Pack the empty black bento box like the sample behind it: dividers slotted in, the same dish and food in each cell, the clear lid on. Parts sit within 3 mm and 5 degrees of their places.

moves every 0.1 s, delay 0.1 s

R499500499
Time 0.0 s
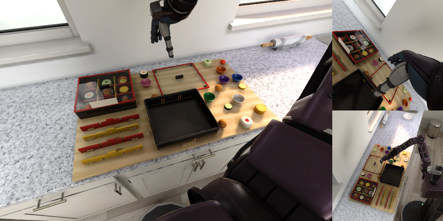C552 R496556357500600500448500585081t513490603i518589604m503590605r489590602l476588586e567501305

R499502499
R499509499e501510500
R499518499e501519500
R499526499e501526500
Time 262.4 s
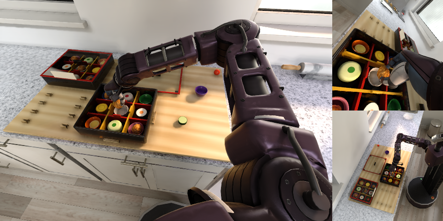C552 R454604344501600500413500550015t513520604i513558605m506538554r492536548l482535544e539542334

R500520499
R500516498
R500510498t500508499
hold
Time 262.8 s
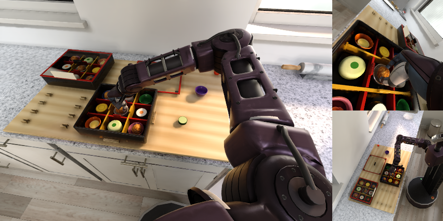C552 R454612343501600500413501550015t513520604i513558605m506538554r492536548l482535544e538547334

R499501499
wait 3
Rt500504499i500496499
R500499499t500500499i500499500
R500498499t500498500i500502500
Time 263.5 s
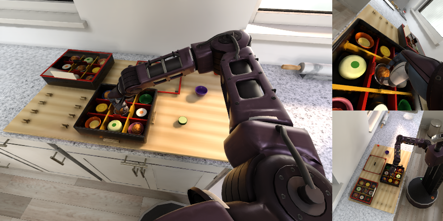C552 R454613344501600500413500550016t513520605i513558605m506538554r492536548l482535544e538548334

Rt500497500i500503500
Rt500498500
Ri500501500m500499502r500500502l500500501
Rm500500505r500498503l500500503
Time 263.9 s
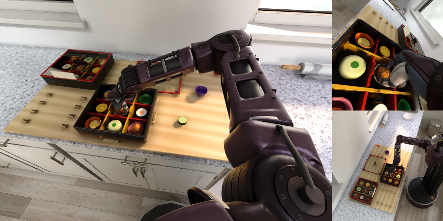C552 R454612344501600500413500550020t512517605i512561605m506538554r492536548l482535544e538548334

R500498498m500499506r500499502l501498504
R500497498t500501500m500500505r500500502l500498504
R500495499m500500504r500500502l500500501
R499493499l500500501
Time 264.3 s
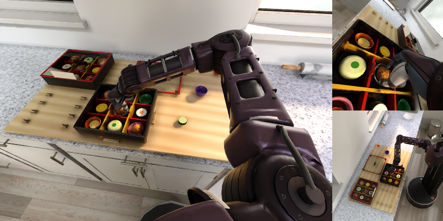C552 R454612343501600500413500550020t512516604i512561605m506537560r492535551l482533548e538548334

R499490499r500500502l500500501
R499483498500502500500l500499502
R500474499500504500500r500500502l500500501e503485499
R495470504500508501500e497483499
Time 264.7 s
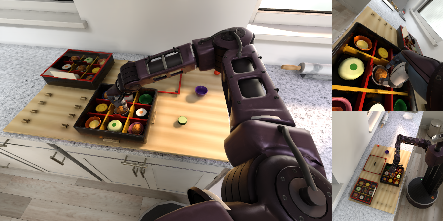C552 R454608344501600500414500551019t513517604i513561605m506537562r492534554l482533549e539546334

R486473515500513501500e486485500
R476481526500515500500r500499501e473489500
R469489535500514500500
R467497538501513500500
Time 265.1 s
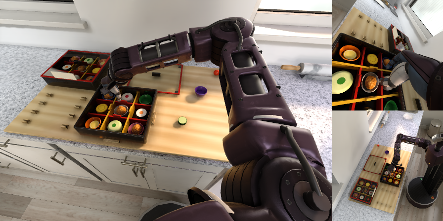C551 R449599349500600500422500563019t513517604i513561605m506537562r492534555l482533550e534541334

R469502536501513500500
R475507528501512500500
R484511517501510500500
R492513508501507501500
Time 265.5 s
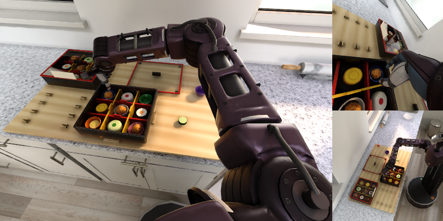C552 R438598363500600500434500575019t513517604i513561605m506537562r492533556l482533550e519542333

R498511502
R499506500500502500500
hold
hold
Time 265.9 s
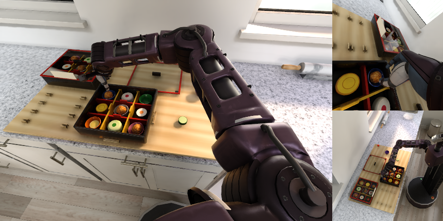C552 R436603365500600500439500579019t513517604i513561605m506537562r492533556l482533550e516545333

R500500498
hold
hold
hold
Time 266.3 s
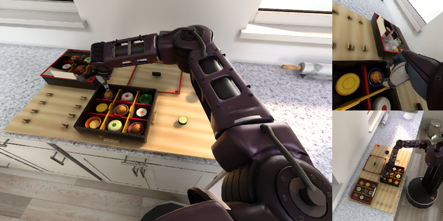C552 R436603365500600500439500580019t513517604i513561605m506537562r492533556l482533550e515545333

hold
Rt500488500i500512500
R500501498t500487500i500513500
R500502498
hold
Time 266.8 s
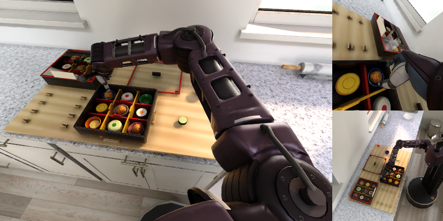C552 R436603365500600500439500580032t512509605i512571606m506537562r492533556l482533550e515545333

R500501499
R500501499
R500502499
R500503499
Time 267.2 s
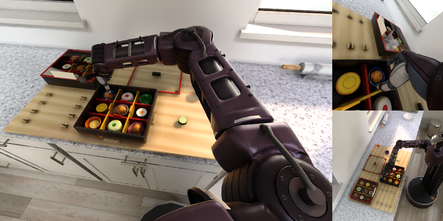C552 R436604365500600500439500579039t512504604i512574605m506537562r492533556l482533550e515545333

R500506498
R500510498
R500516498e497507500
R500520499e496509500
